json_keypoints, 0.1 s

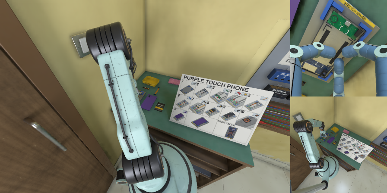R -1 -487 42, 0 5 -100, 88 -48 -2, 13, tips 0 -14 132, 13 7 133, -12 8 132. Base. Head -97 43. Camera -26 128 599, -9 -73 -68, -99 13 0
{"arm": {"points": [-1.8, -493.4, 162.2, -15.9, -478.9, 42.8, 13.0, -494.8, 42.0], "thumb": [0.0, -14.3, 132.2], "index": [13.3, 7.1, 132.5], "middle": [-12.1, 7.5, 132.0]}, "base": [0.0, 0.0, 0.000], "head": [-1.698, 0.749]}

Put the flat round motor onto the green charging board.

{"arm": {"points": [-39.2, -521.4, 160.9, -53.2, -508.8, 41.2, -23.4, -523.2, 40.8], "index": [13.2, 6.9, 132.6], "middle": [-12.1, 7.6, 132.1]}, "base": [-0.1, 0.2, 0.000]}
